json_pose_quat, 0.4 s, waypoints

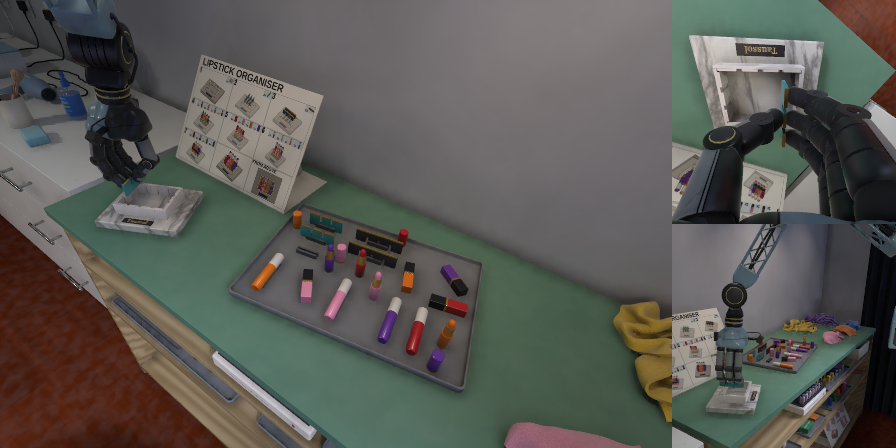R 651 281 104, -3 10 -99, -34 93 10, 0, tips 0 -12 176, 30 11 178, 0 11 178, -30 11 178. Camera 224 -422 581, 70 30 -65, 45 -89 8
{"arm": {"position": [0.651, 0.281, 0.104], "rotation": [0.005, 0.176, -0.983, -0.052], "gripper": 0.000, "thumb": [0.000, -0.012, 0.176], "index": [0.030, 0.011, 0.178], "middle": [0.000, 0.011, 0.178], "ring": [-0.030, 0.011, 0.178]}}

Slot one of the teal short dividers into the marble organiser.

{"arm": {"position": [0.648, 0.278, 0.100], "rotation": [0.007, 0.175, -0.983, -0.056], "thumb": [0.000, -0.003, 0.172], "index": [0.030, 0.006, 0.176], "middle": [0.000, 0.006, 0.176], "ring": [-0.030, 0.007, 0.176]}}
